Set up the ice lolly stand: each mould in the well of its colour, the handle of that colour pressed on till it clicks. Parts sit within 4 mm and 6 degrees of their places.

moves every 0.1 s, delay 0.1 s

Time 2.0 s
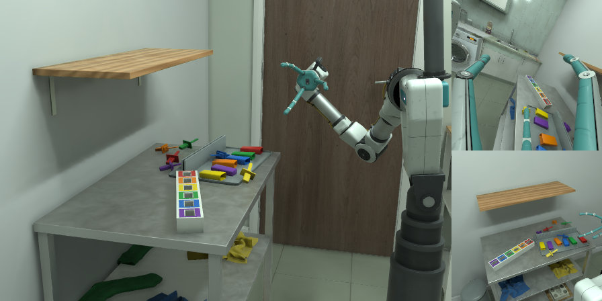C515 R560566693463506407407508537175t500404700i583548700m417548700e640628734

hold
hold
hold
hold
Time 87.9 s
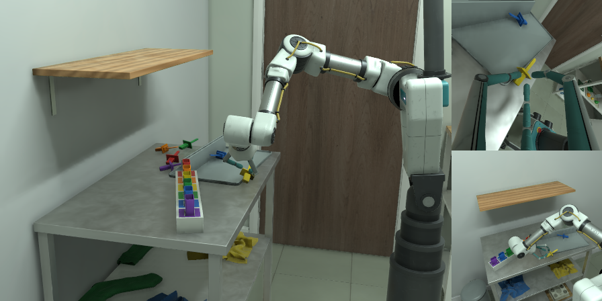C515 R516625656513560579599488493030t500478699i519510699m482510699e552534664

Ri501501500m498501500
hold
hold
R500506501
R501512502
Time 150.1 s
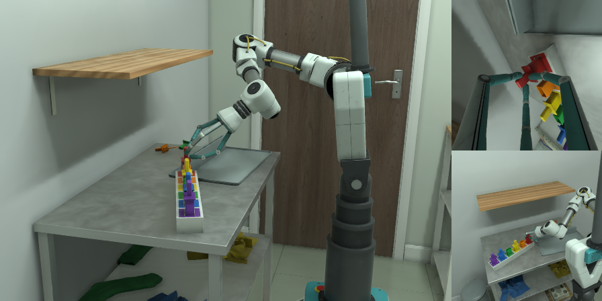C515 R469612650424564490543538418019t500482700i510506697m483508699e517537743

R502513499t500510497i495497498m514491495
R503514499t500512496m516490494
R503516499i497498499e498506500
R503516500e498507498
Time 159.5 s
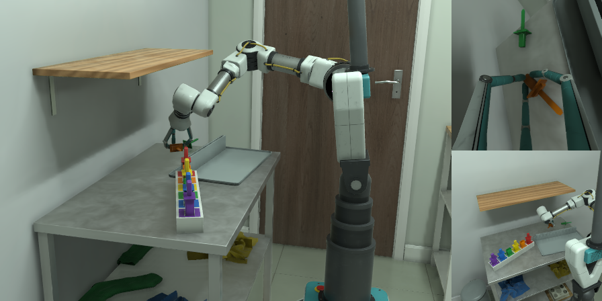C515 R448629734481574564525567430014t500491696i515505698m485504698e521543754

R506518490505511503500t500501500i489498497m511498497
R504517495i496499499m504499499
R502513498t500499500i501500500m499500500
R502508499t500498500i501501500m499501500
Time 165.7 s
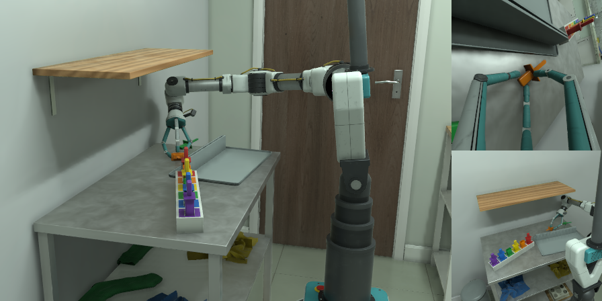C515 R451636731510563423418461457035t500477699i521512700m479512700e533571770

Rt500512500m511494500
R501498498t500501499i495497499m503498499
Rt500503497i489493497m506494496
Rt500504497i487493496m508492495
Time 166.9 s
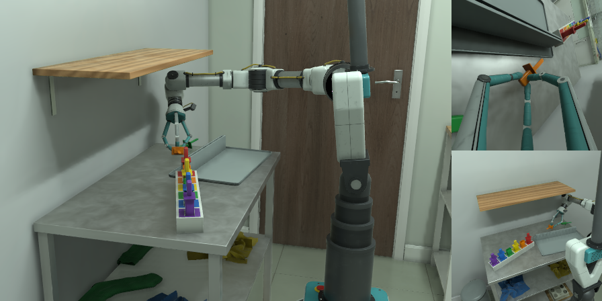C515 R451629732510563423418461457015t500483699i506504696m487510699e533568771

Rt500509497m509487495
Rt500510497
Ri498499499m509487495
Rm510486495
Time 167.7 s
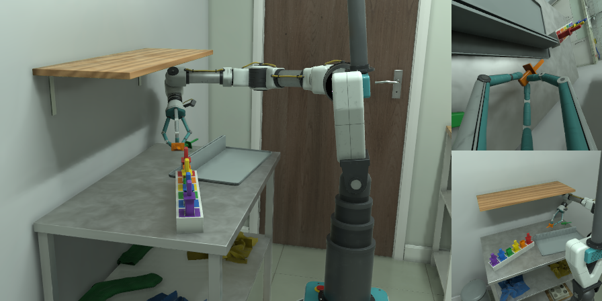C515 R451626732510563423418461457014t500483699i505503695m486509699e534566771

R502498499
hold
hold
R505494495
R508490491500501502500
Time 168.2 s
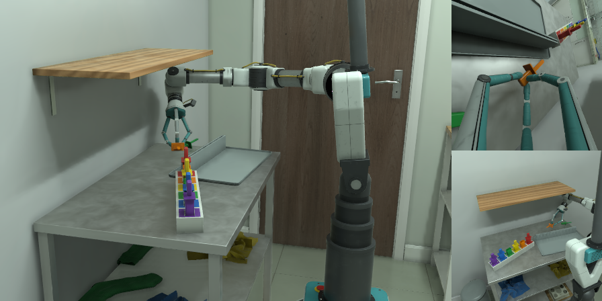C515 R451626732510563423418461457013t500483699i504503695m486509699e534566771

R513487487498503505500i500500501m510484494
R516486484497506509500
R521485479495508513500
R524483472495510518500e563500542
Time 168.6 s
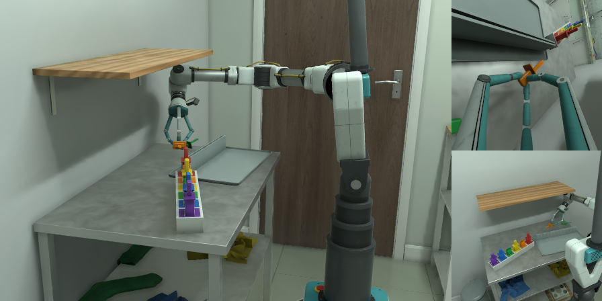C515 R453624730508563423419459459013t500483699i504503695m485508699e541565778

R528480463496510522500e568498540
R531476454497509525500e568496535
R533472443501505527500e560494527
R534467433505502529500e548491519
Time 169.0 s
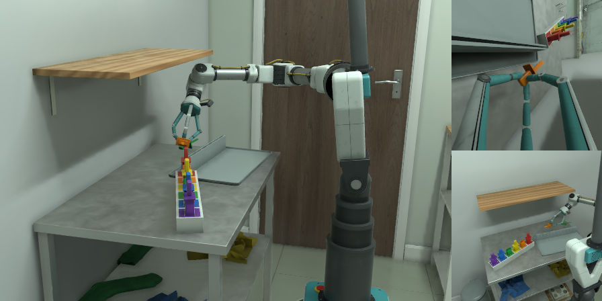C515 R459618720485559421426440469013t500483699i504503696m485508699e561565791

R532463424511498529500e530486511
R530461418515495529500e513483505
R526461415520491528500
R522461413524488527500
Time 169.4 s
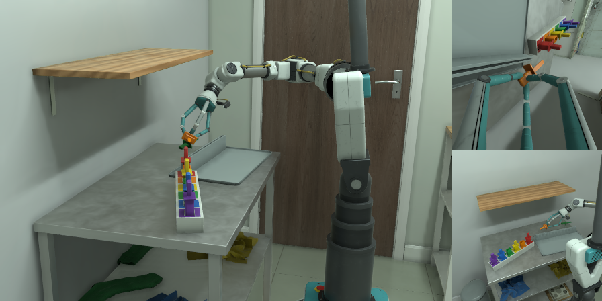C515 R466609703468558425444425465013t500483699i504503696m485508699e572560795

R518462412529485527500i501499499m512486494
R514465413533483527500
R510468416535482527500i497498498m513487494e424463453
R506473421537481527500e423453441
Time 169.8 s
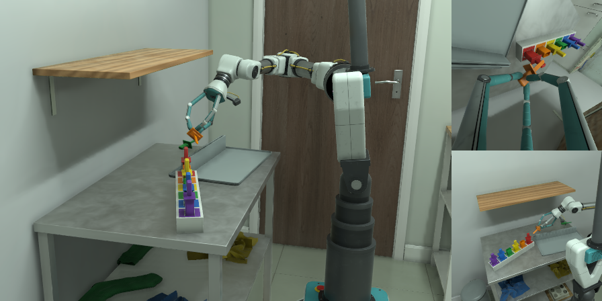C515 R473598674459568440476428435014t500483699i505502695m485508699e559553789

R503478428538480526500i500501501m512485494
R501483434540479525500
R500489442540479524500
R499493449540480523500
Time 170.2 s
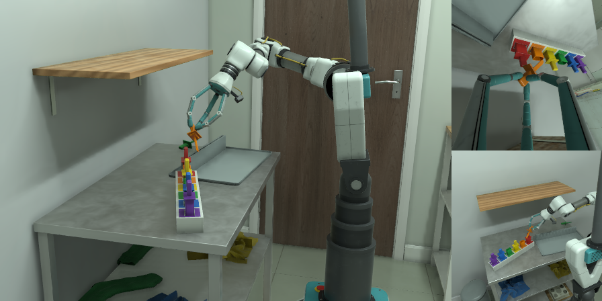C515 R473591652449576459510458410013t500483699i504502695m486508699e535538769

R499497457538481522500
R499500465535484520500i499499499
R499503472531486517500
R499505477526489515500e489475445
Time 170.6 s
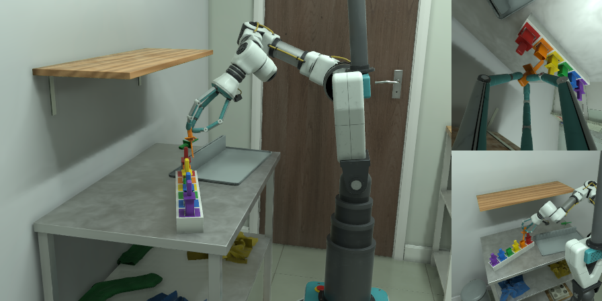C515 R472590639438575479534503406013t500483699i505503695m486508699e522524744

R499508482520492512500
R499510486514494509500
R499508491
R499504495504498502500
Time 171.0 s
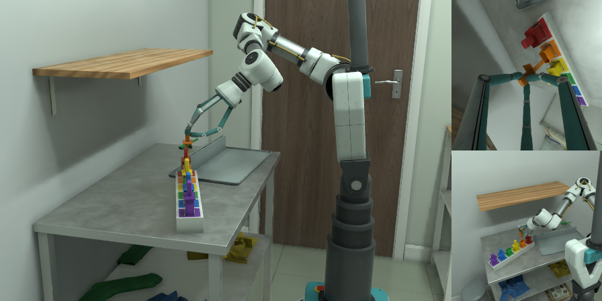C515 R471592634429570490541530414013t500483699i504502695m486508699e519517729

hold
hold
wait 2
Rt499510497i500498499m511486494
R501500499
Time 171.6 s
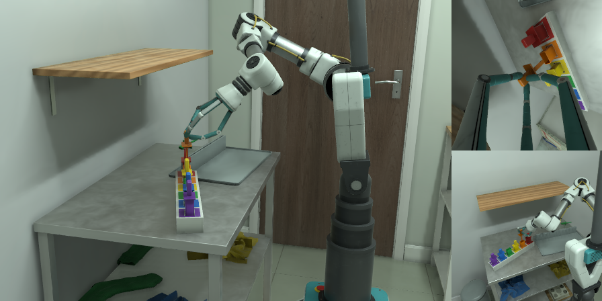C515 R470593633428569491542534416013t500483699i504502695m486508699e518517726

hold
hold
hold
R500506499501500500500
R500513499
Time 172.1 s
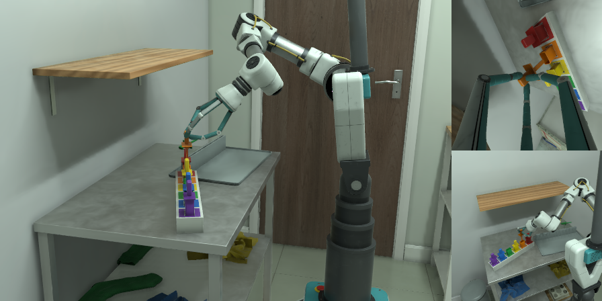C515 R470593633428569491542534416013t500483699i505501694m486508699e518517727

R500520499
R500523499501501501500
R501525499
R501525498
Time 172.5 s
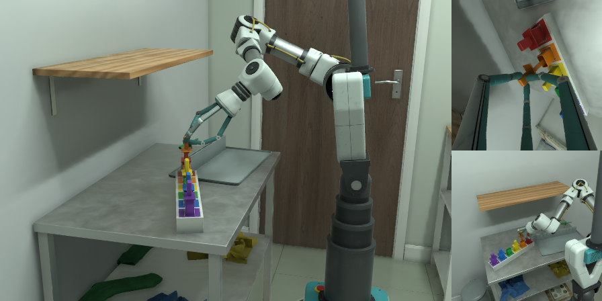C515 R470598633428569492542535416013t500483699i505501694m486508699e517520725

R501523499
R501520499
R501517499
R501514499
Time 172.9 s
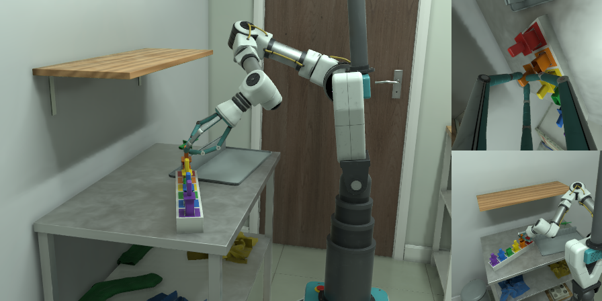C515 R470606633427568493541535416013t500483699i505501694m486508699e514525723

R501511499
R501509499i499500500
R501508499
R501509499
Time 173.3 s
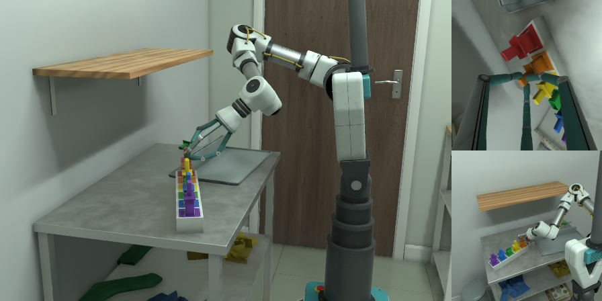C515 R470610633427568493541535416013t500483699i505501694m486508699e513528723

R501511499
R501513499
R502515499i498500500m514489494e498506499
R502516500
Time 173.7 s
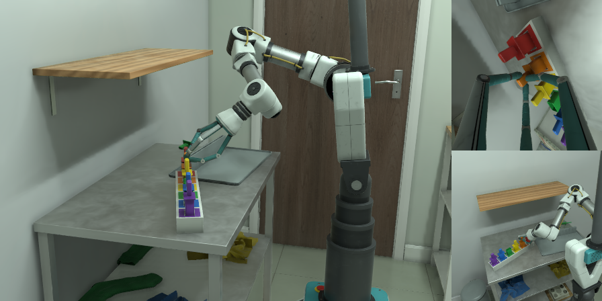C515 R470611633427567493541536416014t500481699i504501694m484506699e512529722

R503517500
R503519500t500513496m516492495
R503518500
R503516500i501501501
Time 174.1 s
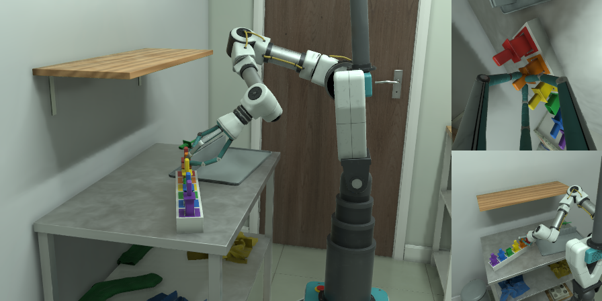C515 R470615633426567493541536416014t500481699i502501694m483505698e512531721

R503514500t499512497i504502503
Rt500513496i503502502m518495495
hold
hold
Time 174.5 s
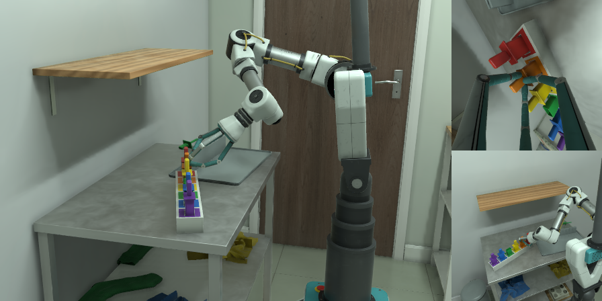C515 R471617633426567493541536416014t500481699i497498691m483506699e511532721

R500504499t500510497i504502502m512495496
R500499499t500503499i501501501m504498499
R500497499t500499500i501500500m499500500
R501496499t500499500i501501500m498500500
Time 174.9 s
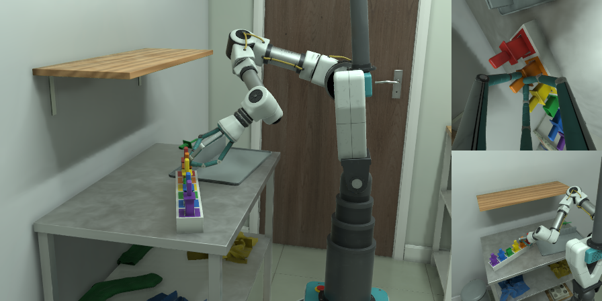C515 R471617633427568493541536416014t500481699i497498691m483507699e511532721

R501495499t500498500i502501501m498500500
R502495499t500498500i503502501m498501500
R501494499t500498500
R502493499t500499500i505503502m500501500
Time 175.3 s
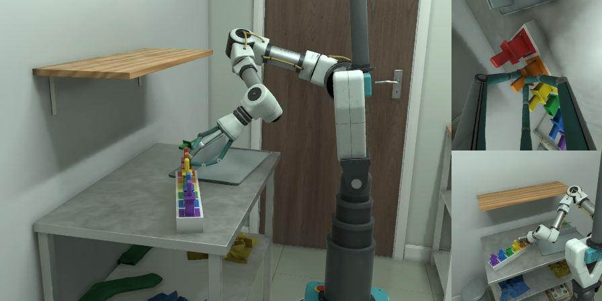C515 R471616633427568493541535416016t500478699i500500692m481508699e511531721

R506486500t500501500i512507505m501501500
R512479502t500499501i516509506m499503501
R518473511498504499500i514508505
R522471522496510498500m498502500
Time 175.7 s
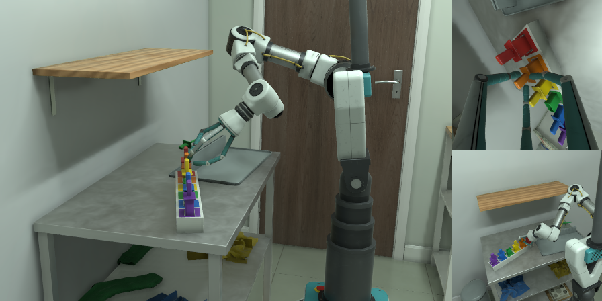C515 R473611634427568493541535416028t500477699i514508697m480511700e512529722

R520476533491522496500t500499500i504502501e510487518
R515484539487533495500
R509491542486542496500
R505497544486546497500i501501500
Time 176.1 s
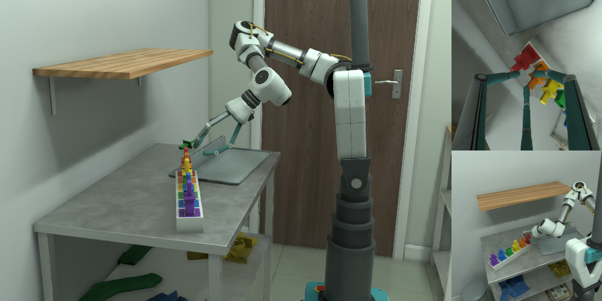C515 R478605643429570500527527407035t500476700i520511699m479512699e515524728

R502500547488548500500e499503502
R500502549489548502500e504490498
R498504553492548504500e508477496
R495505556494547506500e511471494
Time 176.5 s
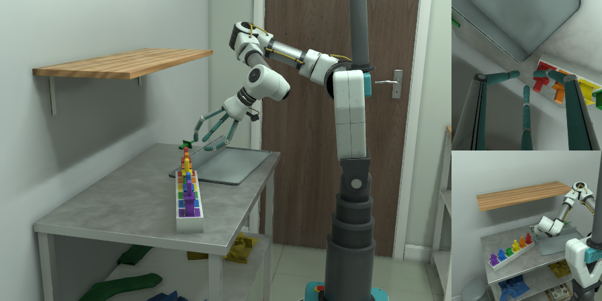C515 R479605661438574527473511405036t500476700i521512699m479512699e515525729

R492507560496547508500e512469492
R489508563497547510500e509479496
R485509566499546512500e504493503
R483510569500546513500e499507507
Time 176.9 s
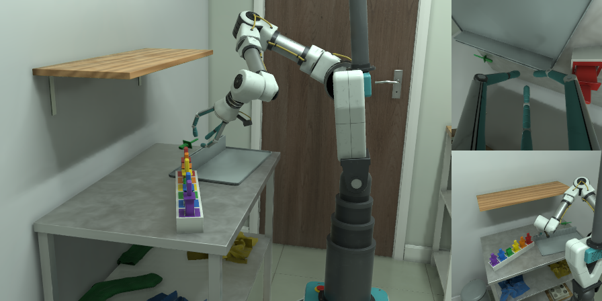C515 R477607682452571551429503430036t500476700i521512699m479512699e519516726

R479512573502545514500e497513511
R476514576503544515500e495520514
R474514578505543516500e494524515
R472515579506543516500e494526516
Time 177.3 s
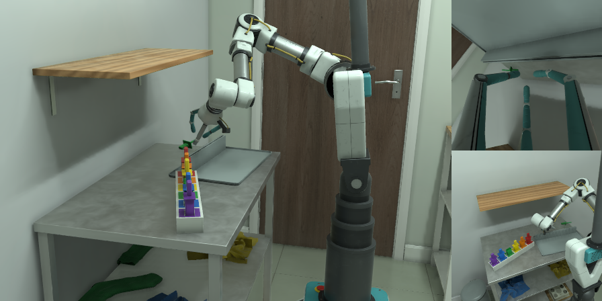C515 R472611706472564571405491471036t500476700i521512699m479512699e518518729

R470515580506542516500e493528513
R468515580506542515500
R467514579506542514500
R468514576505541513500
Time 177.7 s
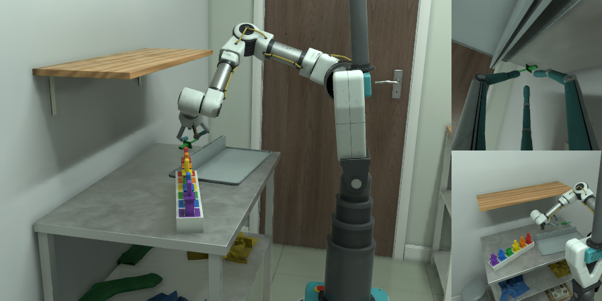C515 R464616732498557582404475515036t500476700i521512699m479512699e516527733

R470514568504539510500
R473512559503536508500
R478511548502531505500
R483509539501525504500
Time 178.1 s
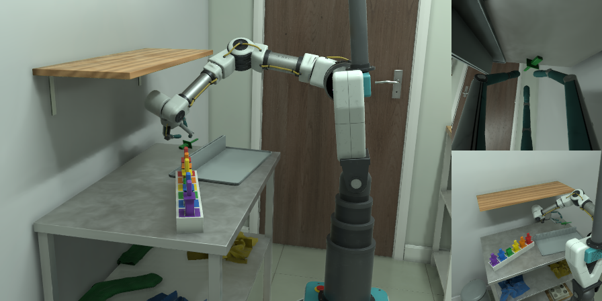C515 R456620753528555579422465552036t500476700i521512699m479512699e512540733

R488508530501518502500
R492507523501513502500
R495508516501508501500
R497509512
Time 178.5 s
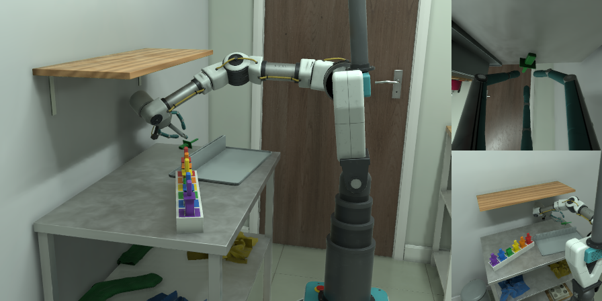C515 R452623762543555572435463567036t500476700i521512699m479512699e509553727

R499506507500502500500
hold
R501500501
hold
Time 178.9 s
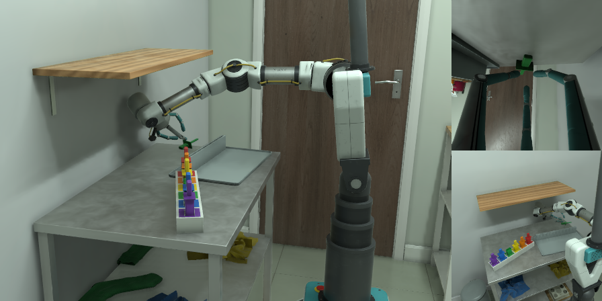C515 R452626765545555570437463569036t500476700i521512699m479512699e508558724

hold
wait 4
R503498499
hold
hold
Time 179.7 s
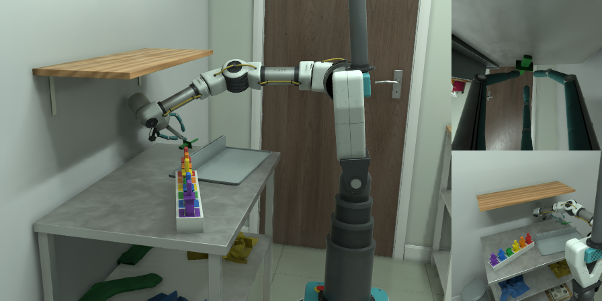C515 R452626765545555570437463569036t500476700i521512699m479512699e508558724

hold
hold
R502505499
R503512499
R503517500
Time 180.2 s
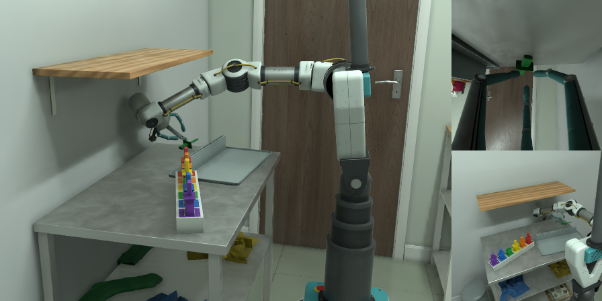C515 R452626765545555570437463569036t500476700i521512699m479512699e508558724

R504518500
R503516500
R503514500
R503511500
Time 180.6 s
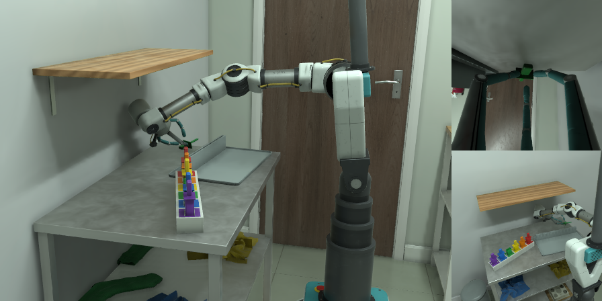C515 R452632765545555570437463569036t500476700i521512699m479512699e508562724

R502508500
hold
R502502499
hold
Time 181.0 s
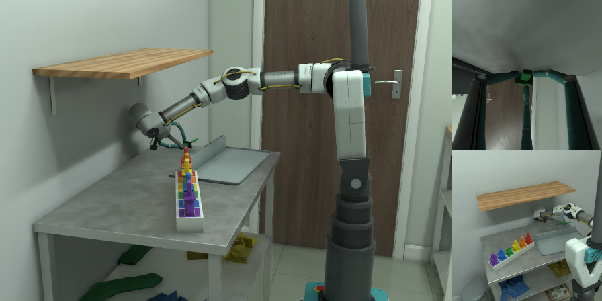C515 R452635765545555570437463569036t500476700i521512699m479512699e508565723

Rt500503500i498499500m502499500
Rt500509500i494496500m507496500
Rt500512500i491494500m510494500
Rt500506500i491495500m509495500
